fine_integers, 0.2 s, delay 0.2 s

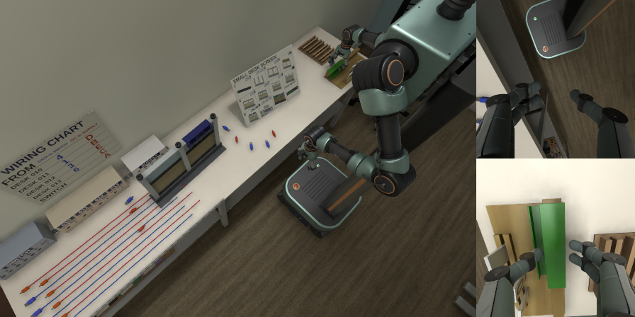R 438 -413 55, 2 0 -100, 100 0 2, 39, tips 0 -28 145, 12 28 146, -12 28 146. L 127 257 135, -6 -4 -100, -93 36 4, 44, tips 0 31 145, 12 -30 147, -12 -30 147. Base. Camera -49 852 1271, 32 -30 -90, -68 -73 0
43770,-41349,5452,22061,22169,278,3947,0,-2809,14461,1152,2847,14598,-1151,2847,14598,12703,25654,13463,17373,-25308,8,4379,0,3106,14534,1152,-2994,14695,-1152,-2973,14681,0,0,0

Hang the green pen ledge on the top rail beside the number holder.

43759,-41351,5075,22044,22162,269,3093,0,-2315,14494,1152,2387,14655,-1151,2387,14655,12686,25641,13471,17375,-25312,4,4435,0,3124,14530,1151,-3003,14689,-1151,-2982,14675,2,-3,0
